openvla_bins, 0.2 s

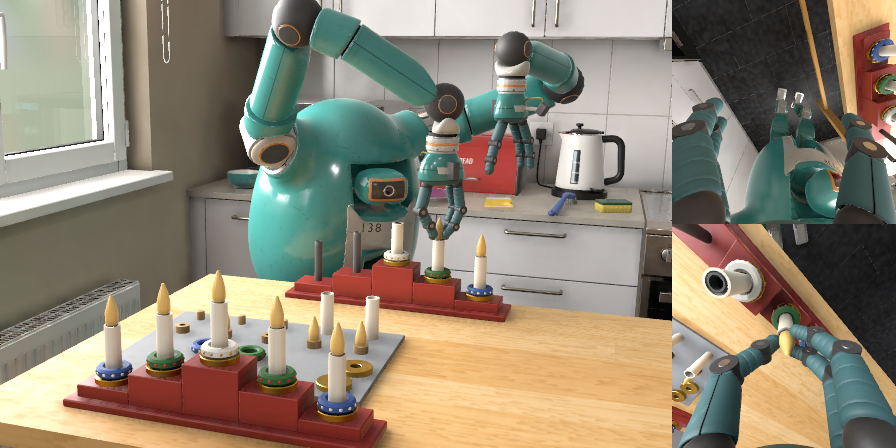R 190 12 1528, -2 98 21, 87 -9 48, 6, tips 0 -12 145, 12 14 146, -12 9 146. L 359 -125 1714, 0 98 19, -66 14 -74, 126, tips 0 75 145, 12 -74 147, -12 -74 147. Base. Camera 467, 1 -98 -20

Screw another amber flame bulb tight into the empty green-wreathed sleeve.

128 128 129 127 138 130 0 128 128 128 128 128 128 128 129 129 128 128 128 128 128 128 255 128 128 128 128 128 128 128 128 128 128 128 128
